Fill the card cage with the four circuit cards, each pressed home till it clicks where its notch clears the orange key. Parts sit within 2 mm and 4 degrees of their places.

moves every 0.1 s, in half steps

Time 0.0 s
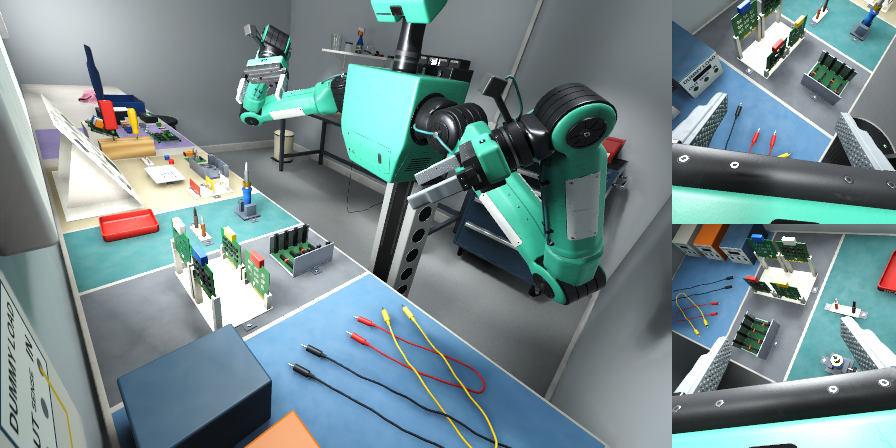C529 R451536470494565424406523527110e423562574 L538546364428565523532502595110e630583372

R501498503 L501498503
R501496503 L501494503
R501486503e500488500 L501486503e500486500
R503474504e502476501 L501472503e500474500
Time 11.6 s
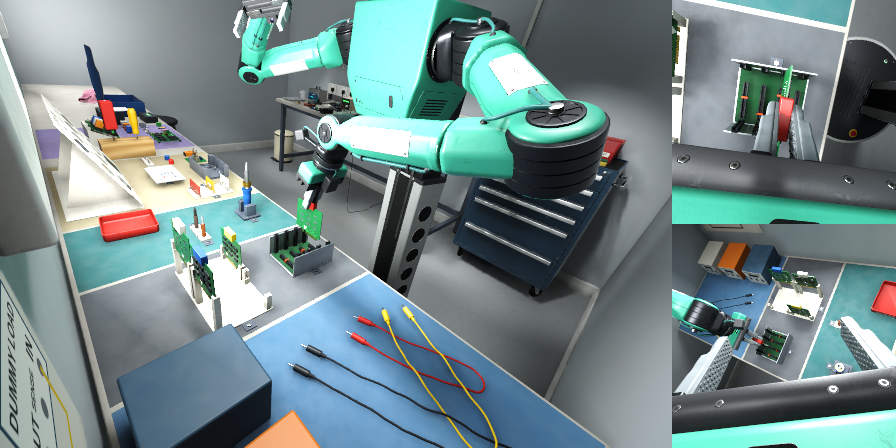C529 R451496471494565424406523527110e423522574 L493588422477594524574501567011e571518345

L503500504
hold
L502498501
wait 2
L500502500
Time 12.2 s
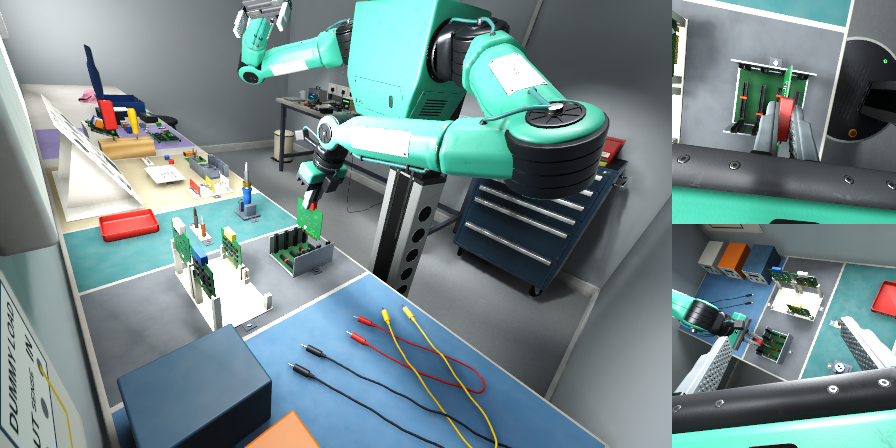C529 R451496471494565424406523527110e423522574 L493588422477594524574501567011e571518345

L500506500
L501514503
L501520503
L502522501
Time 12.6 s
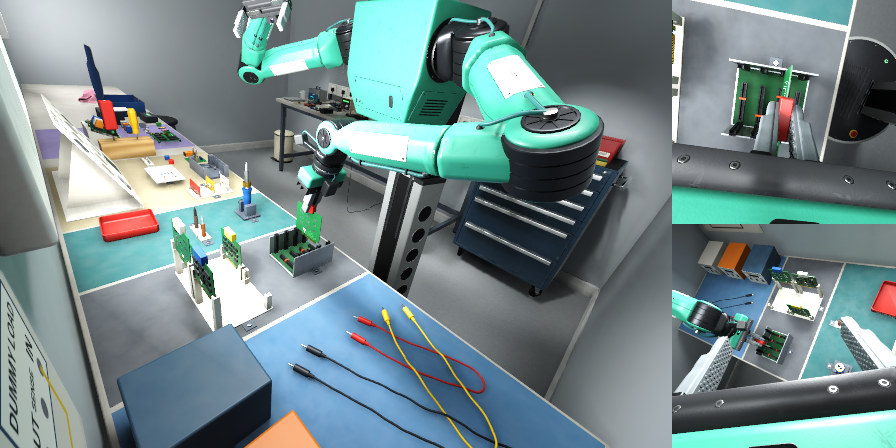C529 R451496471494565424406523527110e423522574 L493591423477594525574501567011e571520345

L503522499e495504502
L503526499
L500532500
L503536499
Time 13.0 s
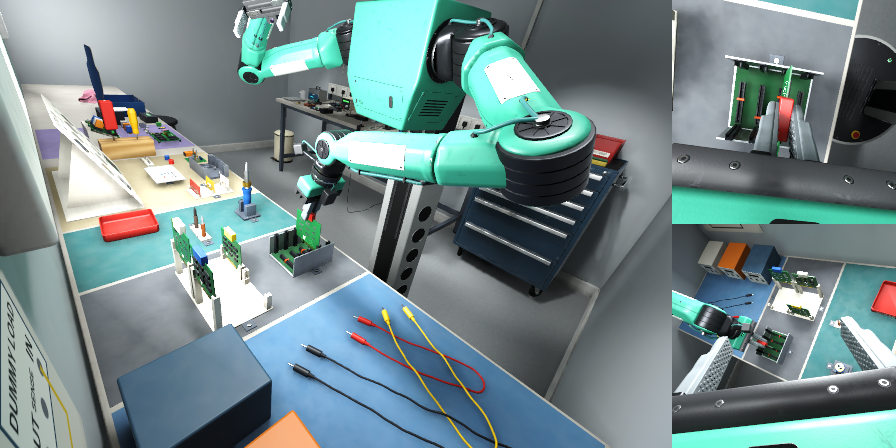C529 R451496471494565424406523527110e423522574 L493597422477594525574501567011e570522346

L503536499500498500500
L502534501
L500532500
L499526502
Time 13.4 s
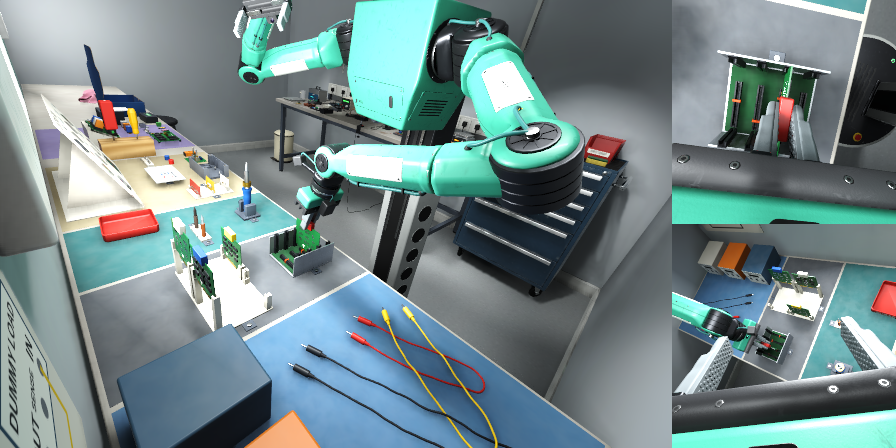C529 R451496471494565424406523527110e423522574 L493604422477594525574500567011e570525347

L499520502
L499518502
hold
L500508500
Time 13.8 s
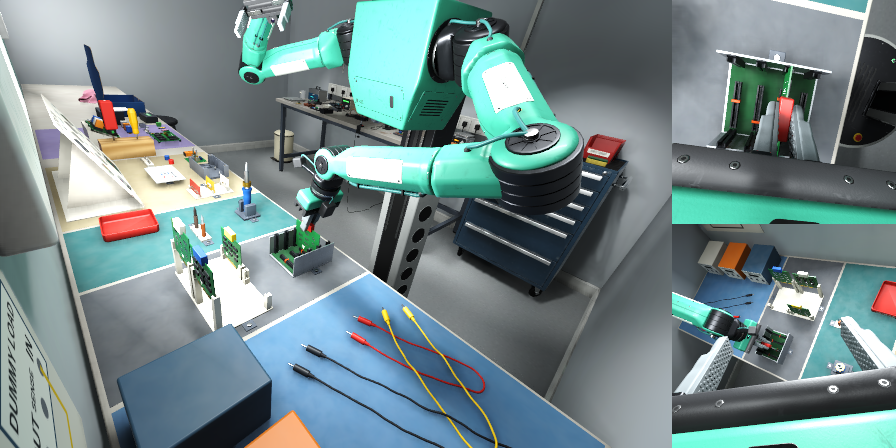C529 R452496471494565424406523526110e423522574 L493604422477594525574501567011e570525347

L500498500
L500496500
hold
hold
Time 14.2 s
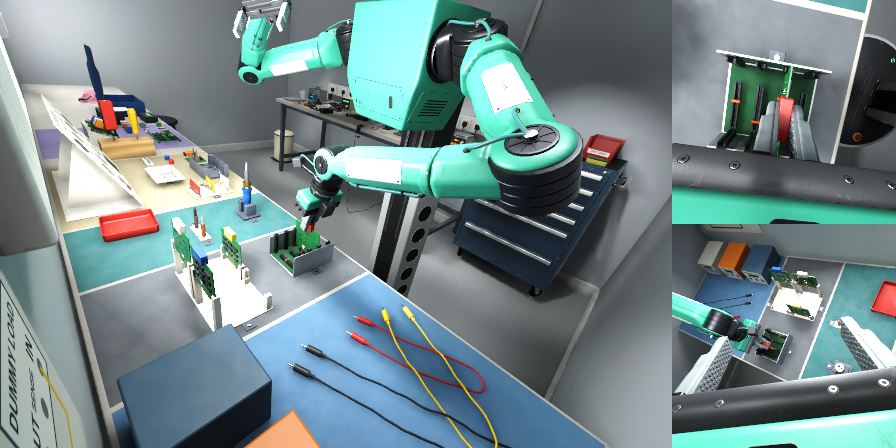C529 R451496471494565424406523527110e423522574 L493604422477594525574500567011e570525347

hold
L502496501497500501510
L502496501497500501508
L502496501500500500500
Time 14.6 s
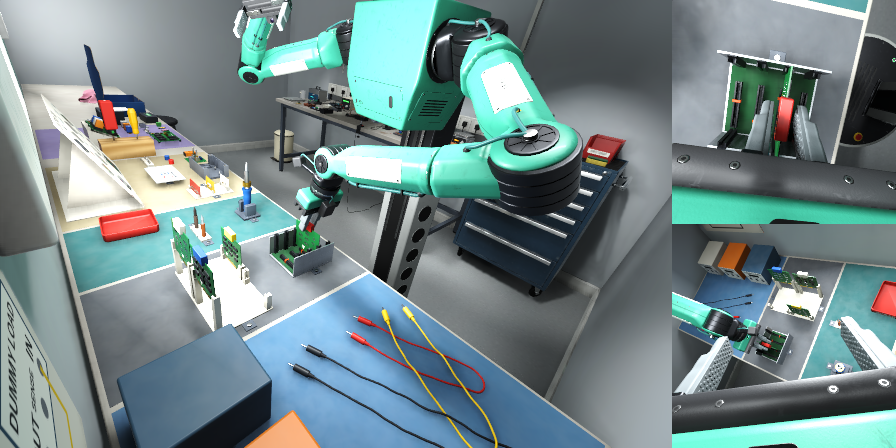C529 R451496471494565424406523527110e423522574 L493604422477594524574501567021e570525347

hold
L502496501
L502480501
L500458500500498500500
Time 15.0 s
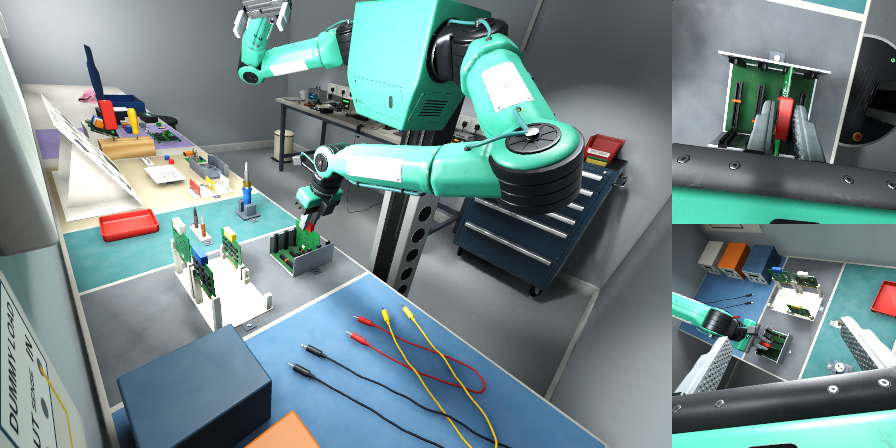C529 R451496471494565424406523527110e423522574 L493602422477594525574501567019e570525347

L498436495502488496500e498466490
L493422487504472493515
L482426474507446488500
L472436463511422483500
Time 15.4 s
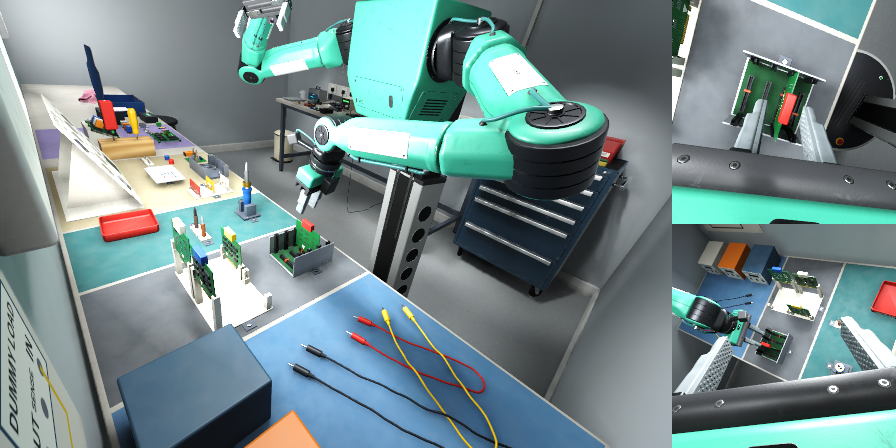C529 R451496471494565424406523526110e423522574 L491587419476595522556495582034e571518345

L466450453512410482500
L462460448511408483500e492490498
L460468444509408487500e488488498
L457474441507408490500
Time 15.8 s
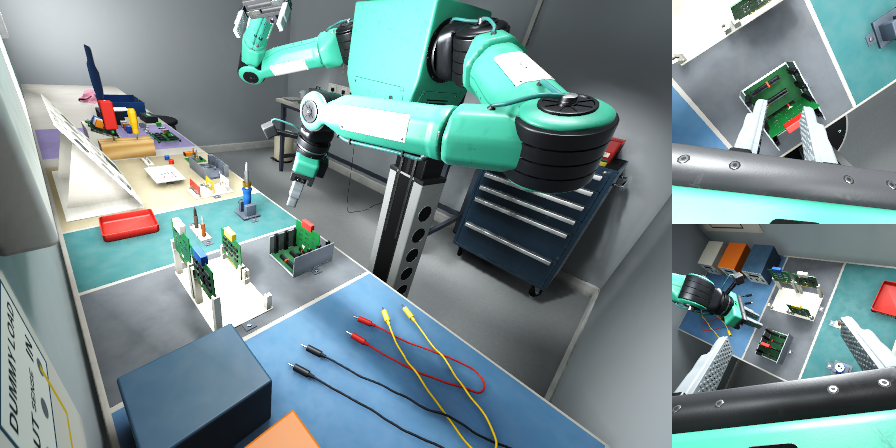C529 R451496471494565424406523527110e423522574 L483578407475596513490484598034e570516344

L459480442506408494500
L457484441506406497500
L456486438509406500500
L456488438507406504500e482508504
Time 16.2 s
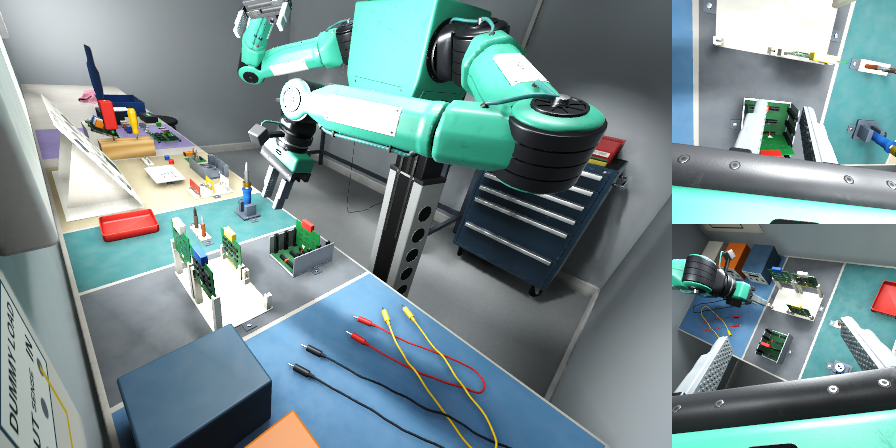C529 R451496471494565424406523527110e423522574 L473574394473596501429479567034e568517345

L454492437508406506500e477508506
L453494439510408510500e478512507
L456496438512408511500e480516507
L458498439515408515500
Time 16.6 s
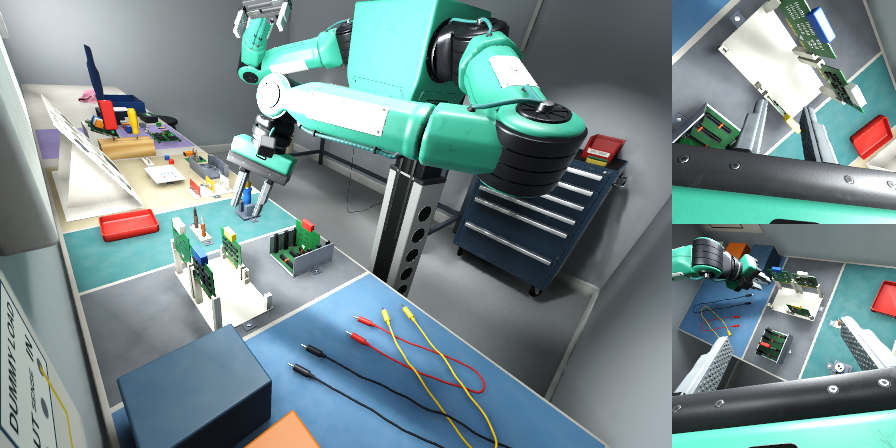C529 R451496471494565424406523527110e423522574 L463573379471595487404471503034e563519346

L456500438517410516500
L455502440518416517500
L459506446515434515500
L465508452509456509500
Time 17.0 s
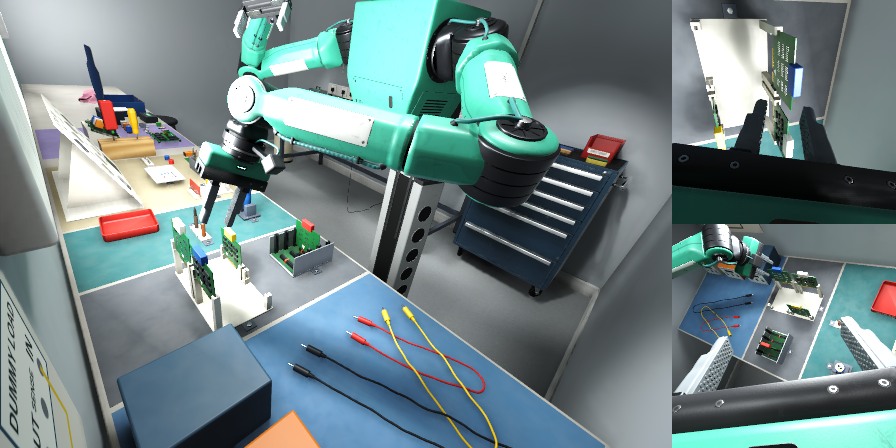C529 R451496471494565424406523527110e423522574 L453574366470593481425464445034e559524348

L477510467504478505500
L485508481501492503500
L495504493
L501498498499500502500
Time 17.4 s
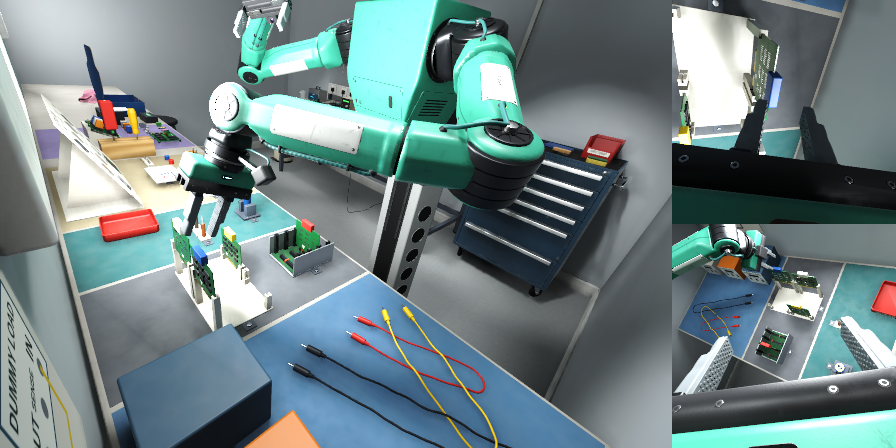C529 R451496471494565424406523527110e423522574 L450576361470593479432464437034e557526349

hold
hold
L504508502506500489500e480494503
L504520502514500478500
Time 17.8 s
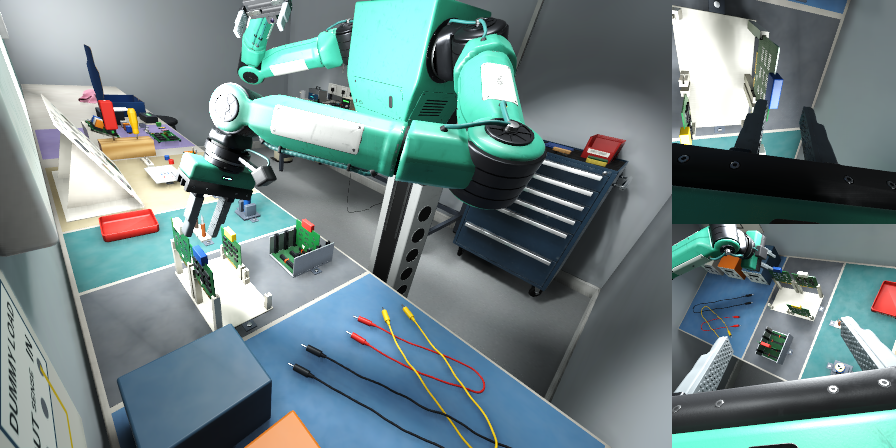C529 R451496471494565424406523527110e423522574 L450577361472594481431466436034e556525349

L504528502518500471500
L505534503520500467500
L506536501518500471500
L504534500515500476500
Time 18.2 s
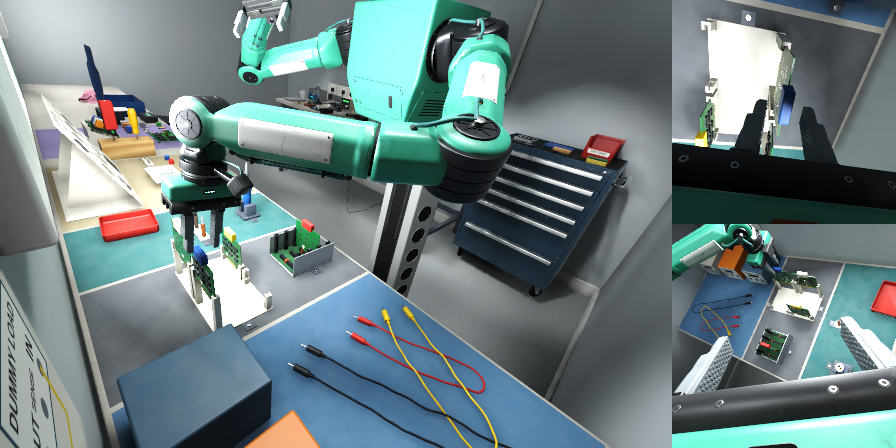C529 R451496471494565424406523527110e423522574 L450584361494600495426492433034e547526352

L504530500509500484500
L502524501
L504516502501500498500
L502508501500500500466
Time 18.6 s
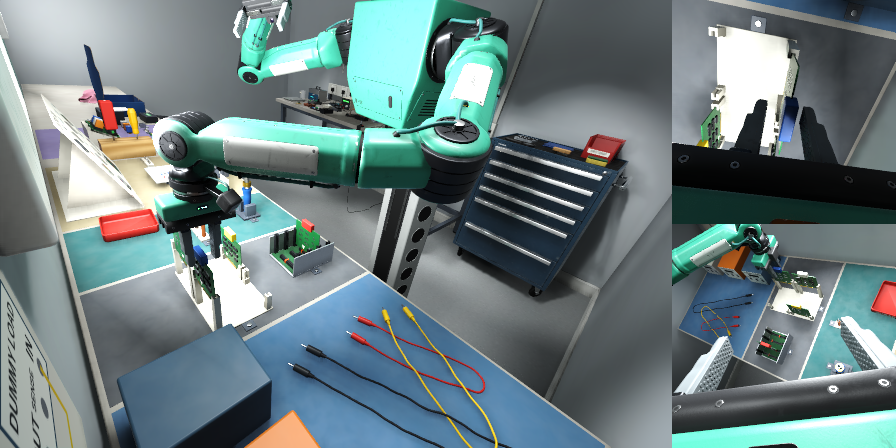C529 R451496471494565424406523527110e423522574 L451590361501600499426501433034e543528355

hold
hold
hold
hold
hold
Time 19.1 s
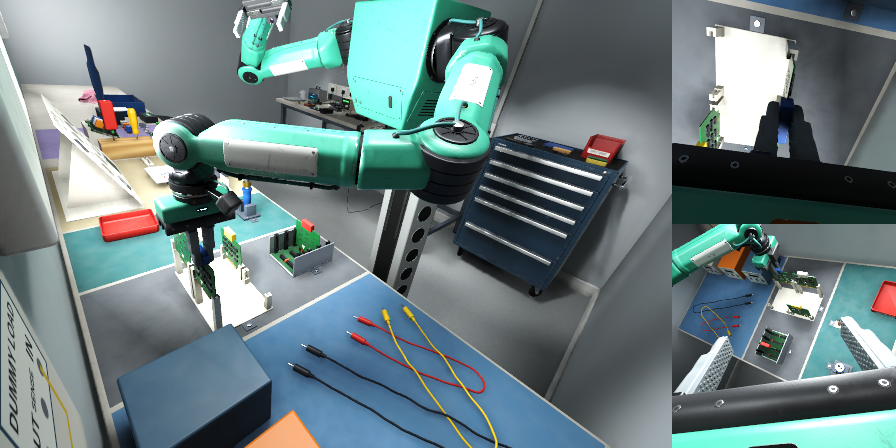C529 R451496471494565424406523527110e423522574 L451591360501600499426500433011e543528355

L504476502
L504452505500502500500
L507424508501510503500
L514412516498524504500
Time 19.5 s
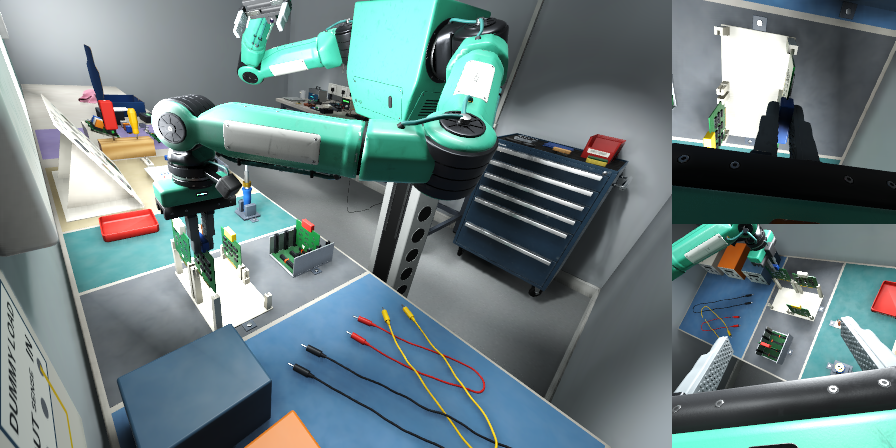C529 R451496471494565424406523526110e423522574 L451582361500600499424499435011e544525353

L525414529494552506500
L536426547492578511500
L542444557487590516500
L545458560482594517500
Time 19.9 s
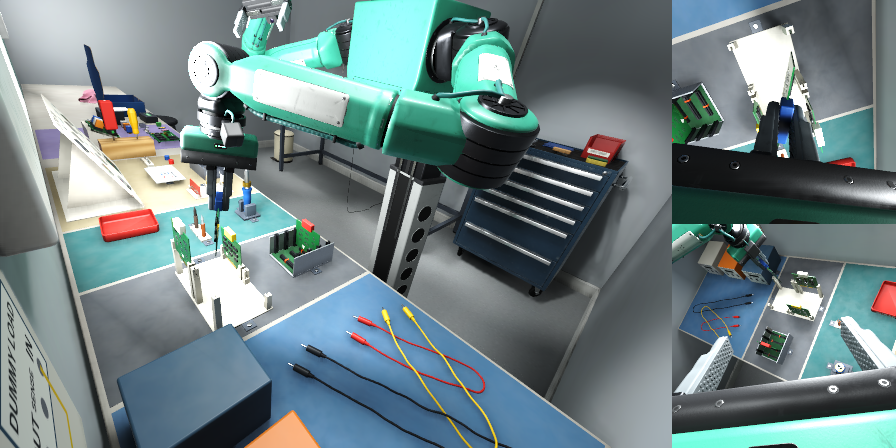C529 R451496471494565424406523526110e423522574 L457566370490599494402489482011e553518348

L546470563475592516500e543478482
L545476565472592514500
L548482567472592510500
L554488570471592503500
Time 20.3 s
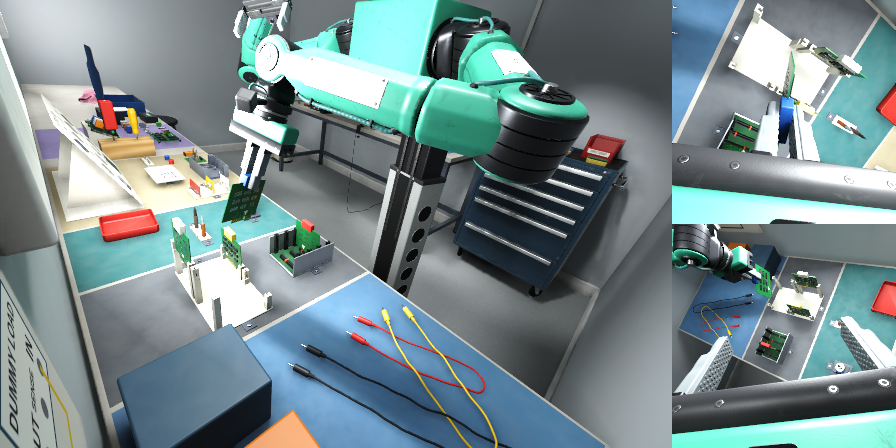C529 R451496471494565424406523526110e423522574 L466561382475596488412483544011e562514345

L555494570472594492500
L554500572475594484500e490480497
L558504574481592476500
L559508572486592472500
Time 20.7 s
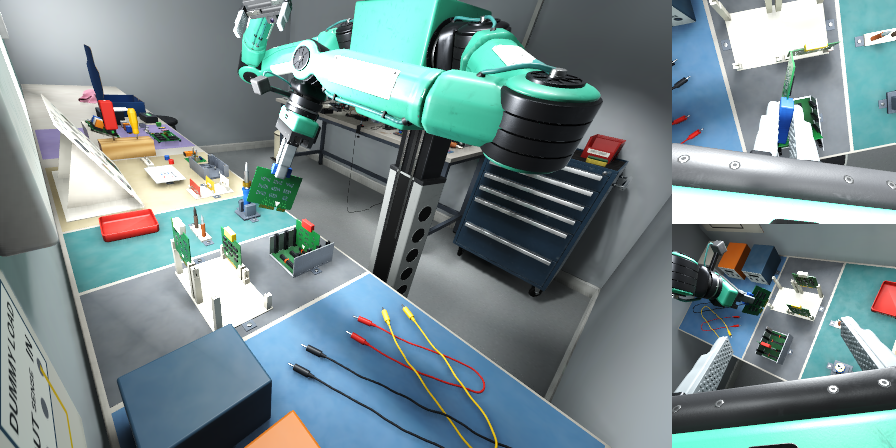C529 R451496471494565424406523527110e423522574 L479560400475596489471504596011e561511344

L560514571492592468500
L561518569494592469500
L560526571496594473500e460502511
L558536570501592478500e464510512
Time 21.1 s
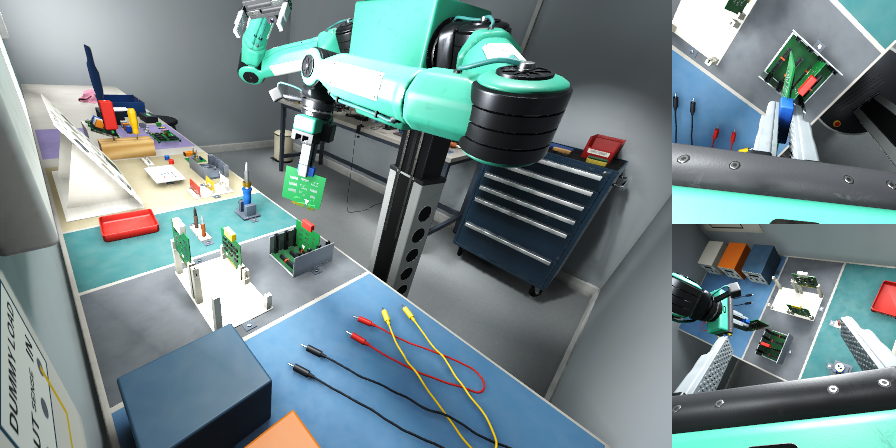C529 R451496471494565424406523527110e423522574 L491565415492600495541508591011e554510346

L552552564502572483500e466524516
L546570554503548490500
L528578533503526495500
L511578513
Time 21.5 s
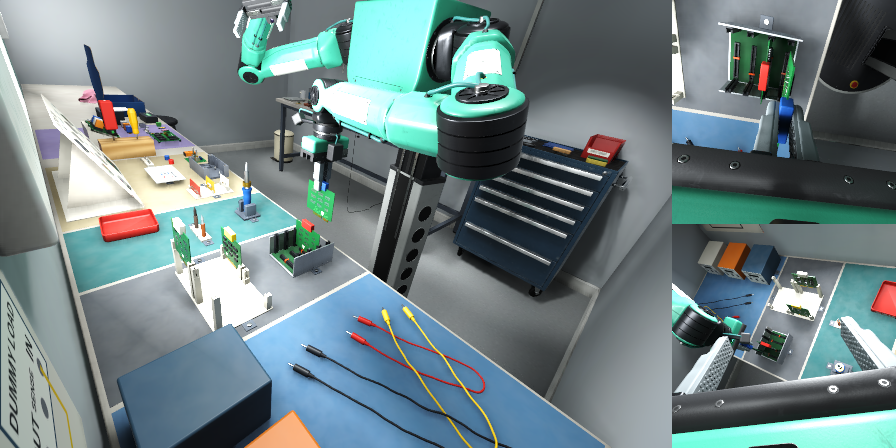C529 R451496471494565424406523527110e423522574 L500579427500600499574501567011e549518349

R503498499 L504560502
L502538501
L502518501
L502506501
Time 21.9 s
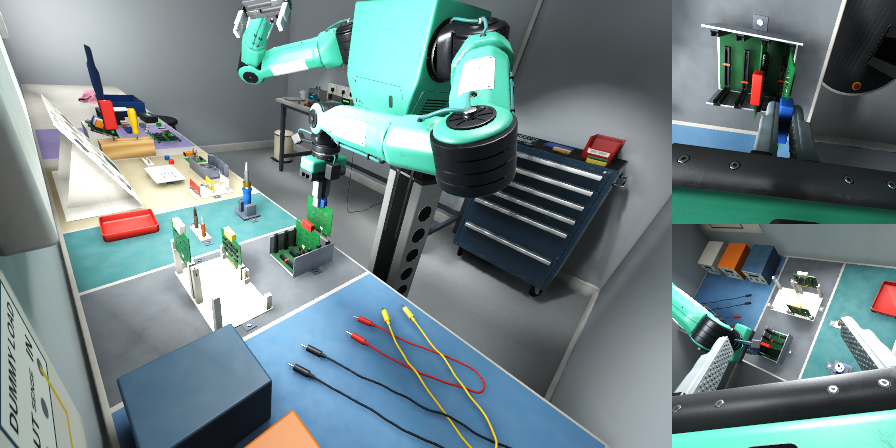C529 R451496471494565424406523527110e423522574 L500589427500600499574500567011e550523350

hold
hold
L500502500499500502500
L498506499
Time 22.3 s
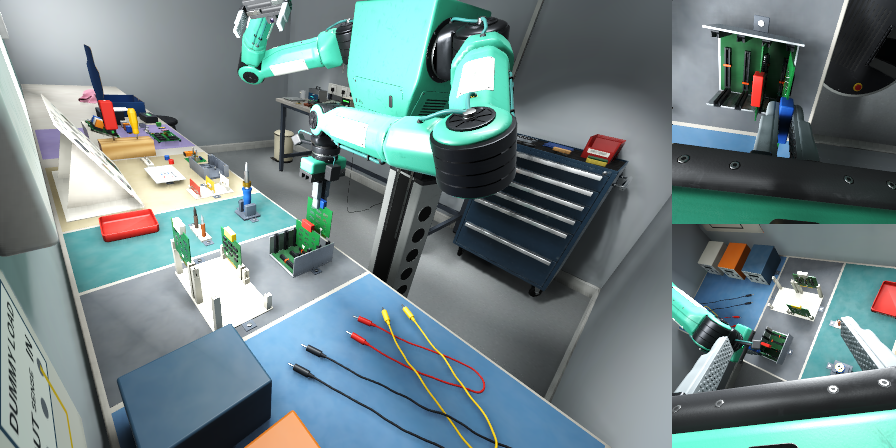C529 R451496471494565424406523526110e423522574 L500590427500600499574501567011e550523350

L500512500
L502516501
L502518501
L503520499
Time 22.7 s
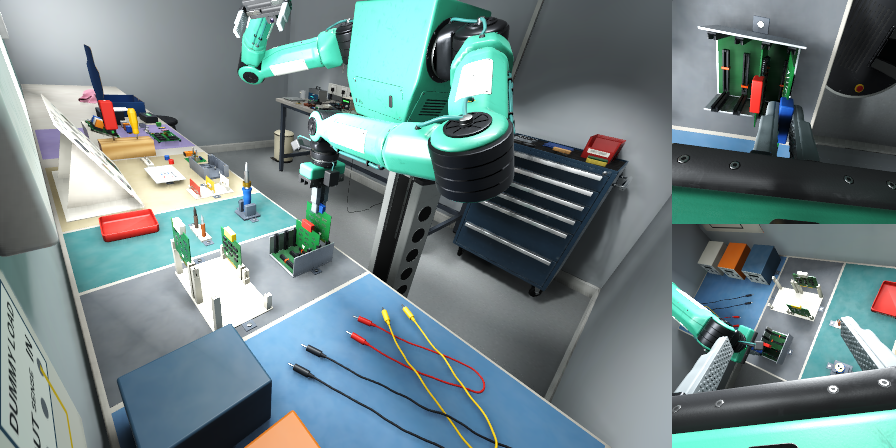C529 R451496471494565424406523527110e423522574 L500594427500600499574501567011e550525351

L503526499
L504536497
L504536497e500510504
L504536497
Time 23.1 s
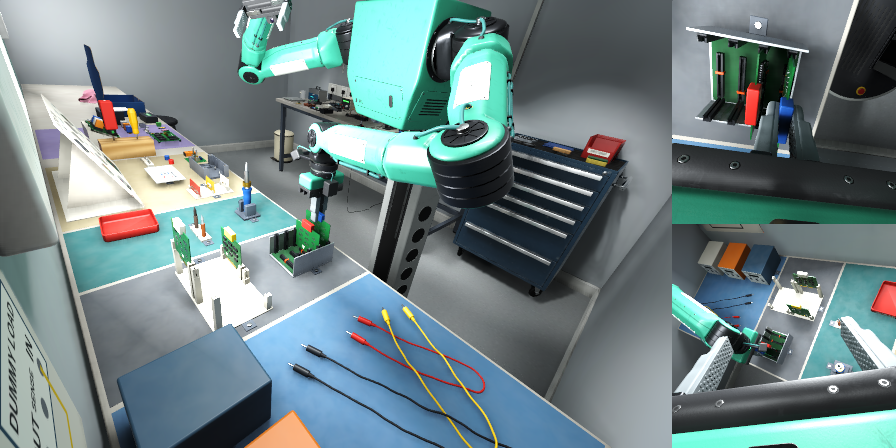C529 R451496471494565424406523527110e423522574 L500601427499600499574501567011e551528352

L503536499
L504532497
L502526496
L502522496
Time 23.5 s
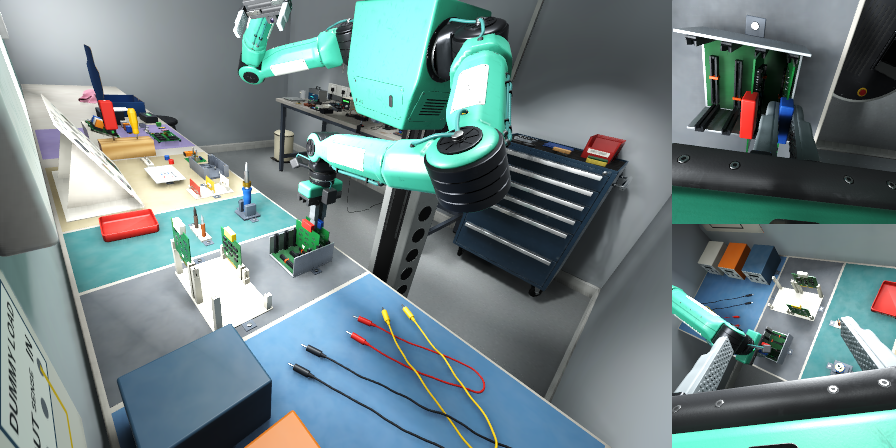C529 R451496471494565424406523526110e423522574 L500605427500600499574501567011e551530353

hold
hold
L502506496
L504496497
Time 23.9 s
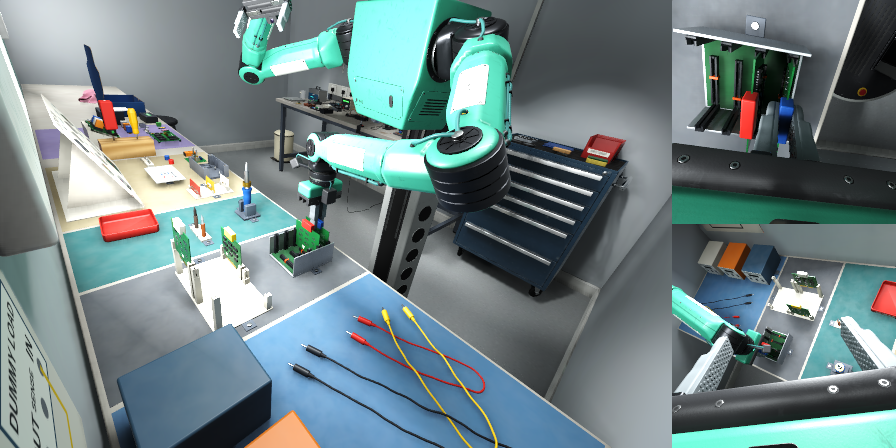C529 R451496471494565424406523527110e423522574 L500605427500600499574501567011e551530353

L504494497
hold
hold
hold
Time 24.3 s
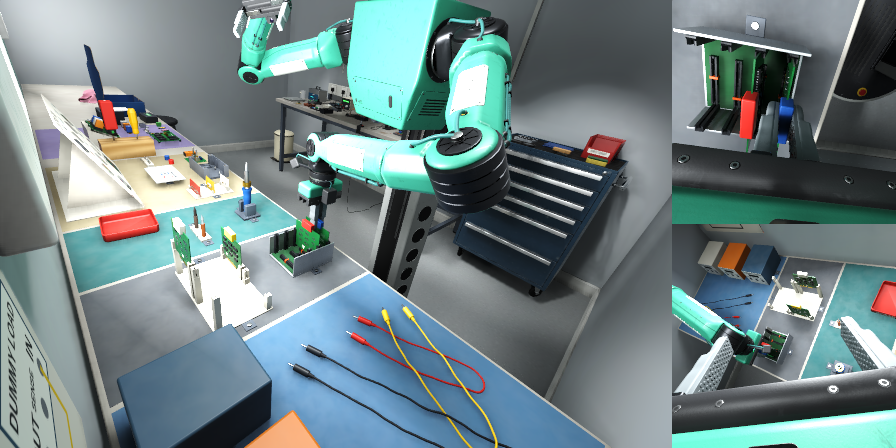C529 R451496471494565424406523526110e423522574 L500605427500600499574501567011e551530353

L502498501500500500500
hold
hold
hold
L503498499500500500510
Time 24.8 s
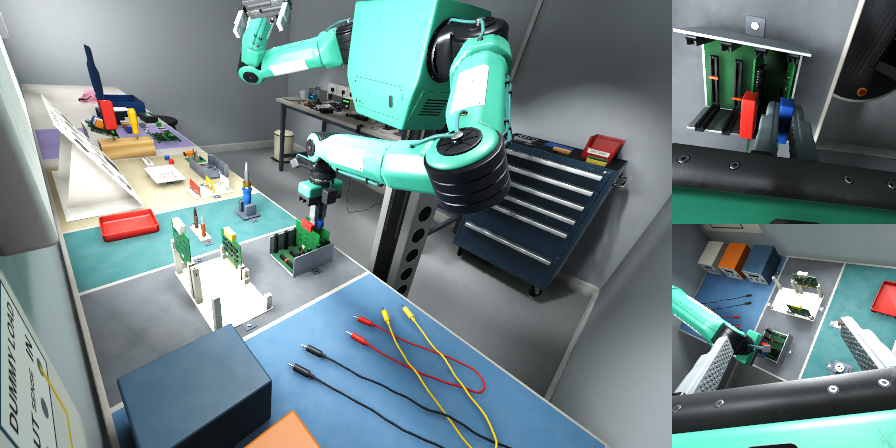C529 R451496471494565424406523526110e423522574 L500605427500600499574501567011e551530353

L503498499500500500508
hold
hold
L502498501
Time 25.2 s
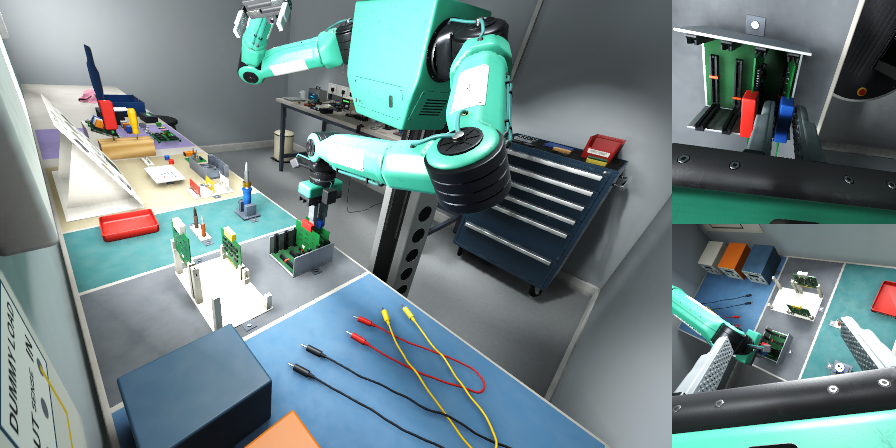C529 R451496471494565424406523527110e423522574 L500605427500600499574501567019e551530353

L502480501
L501456498497498501500
L492432494498482504500
L482418491500460504515
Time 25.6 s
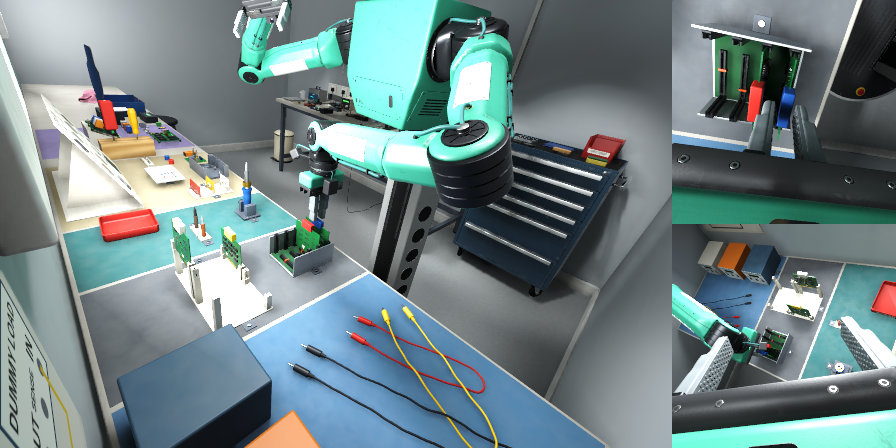C529 R451496471494565424406523527110e423522574 L499596426499600498571502571019e551527351

L470424484501434507500
L459438480502414510500
L450450475503402515500e501496498
L446456473506400519500e500498500
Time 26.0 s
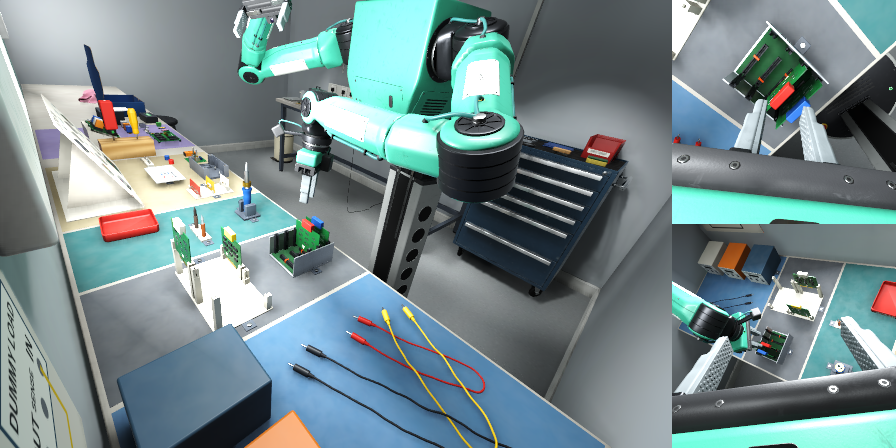C529 R451496471494565424406523527110e423522574 L490582422492600497517504598034e552524350

L443462472507402520500
L439468470511402522500
L437474469515402524500
L438478467517402523500
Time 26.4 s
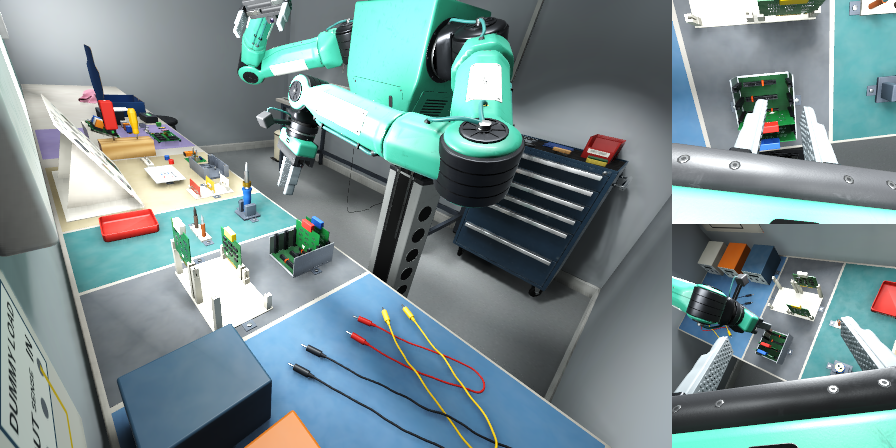C529 R451496471494565424406523527110e423522574 L477575415479597494446494584034e553527351

L436482468519402519500
L434488467522404519500e487526516
L436498468525404518500e486528518
L437506469527404517500
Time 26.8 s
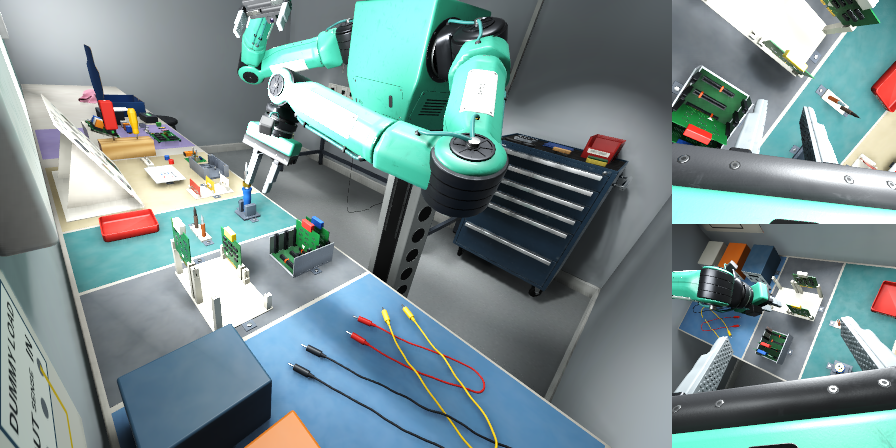C529 R451496471494565424406523527110e423522574 L462573407470595490407473524034e550533355

L444522470528404515500
L449536473529406513500
L465550481527416512500
L482560491522432510500
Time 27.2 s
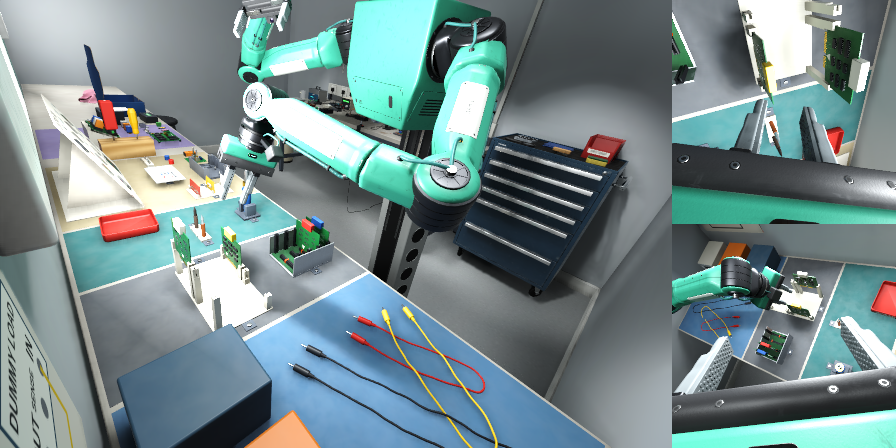C529 R451496471494565424406523527110e423522574 L451581401468594489418466453034e549545362

L495554497514456508500
L501542498506478506500e510520510
L504524502
hold
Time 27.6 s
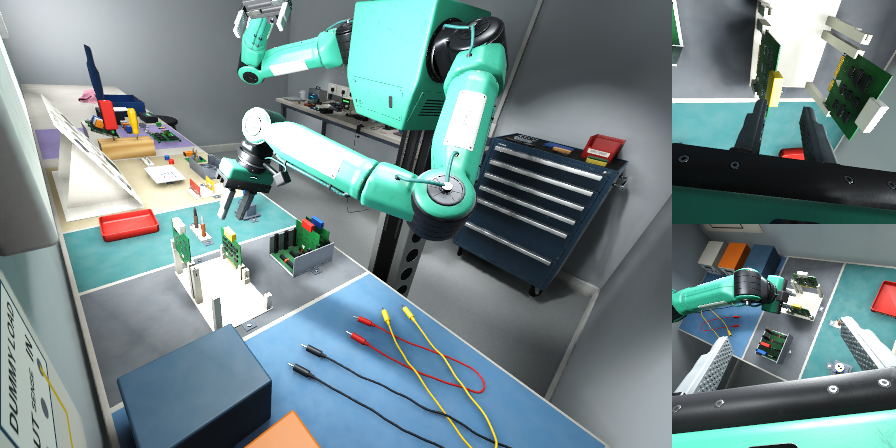C529 R451496471494565424406523527110e423522574 L450590401467593488432467435034e551550365

L502498501500500500500
hold
hold
L504506502503500490500
L504516502507500479500
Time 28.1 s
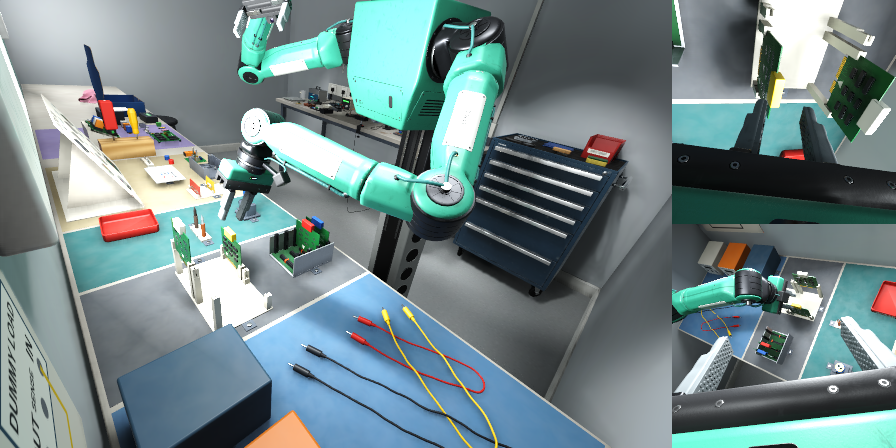C529 R451496471494565424406523527110e423522574 L450591401469595489431470434034e550550365

L503524499509500471500
L503532499511500467500
L504536502511502467500
L504534500508502472500
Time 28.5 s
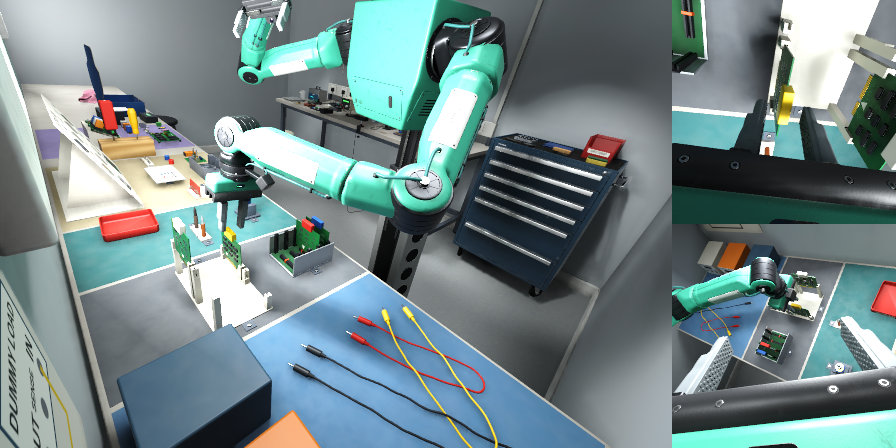C529 R451496471494565424406523527110e423522574 L451598401493600497426492433034e542550369

L504530500505500482500
L504524502
L504518500501500498500
L503510499
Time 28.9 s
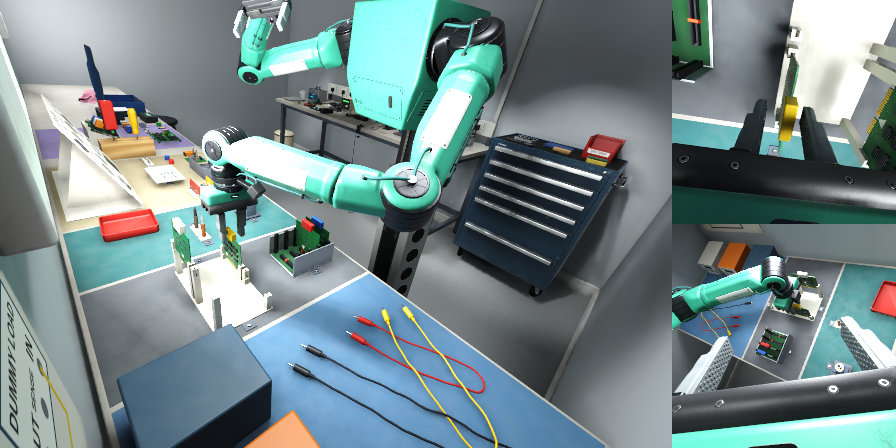C529 R451496471494565424406523526110e423522574 L451604401501600499426500433034e539551371

hold
hold
L502498501500500500466
hold
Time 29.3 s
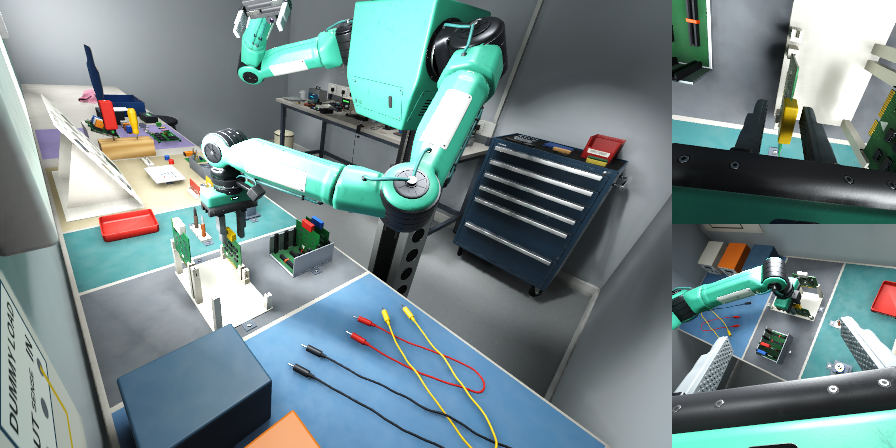C529 R451496471494565424406523527110e423522574 L451605401501600500426500433024e539551371

hold
hold
hold
hold
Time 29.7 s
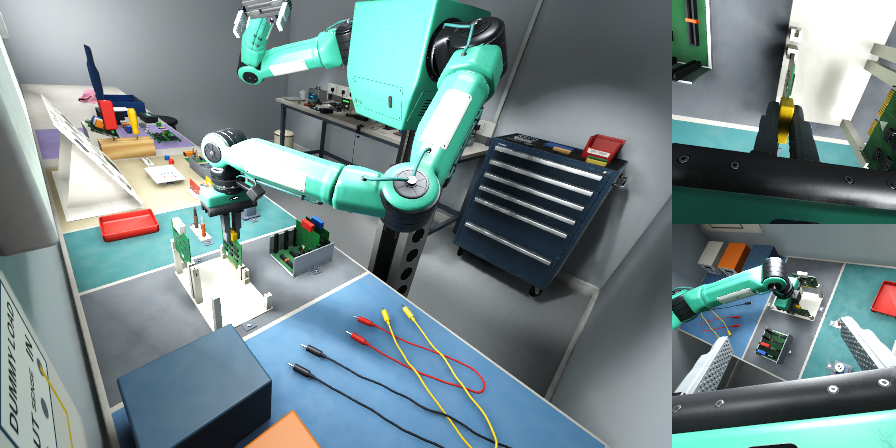C529 R451496471494565424406523527110e423522574 L451605401501600499426500433011e539551371

L504476500
L504454500500502500500
L505436503498520504500
L509432505496544507500
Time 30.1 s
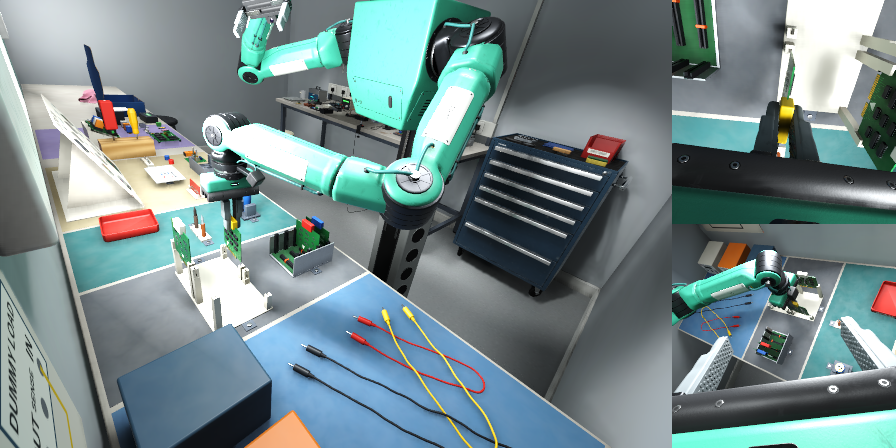C529 R451496471494565424406523526110e423522574 L451594401499600498419498441011e539548369

L512440504494568511500
L517458507492586514500
L521470507486592518500
L525474509481594519500
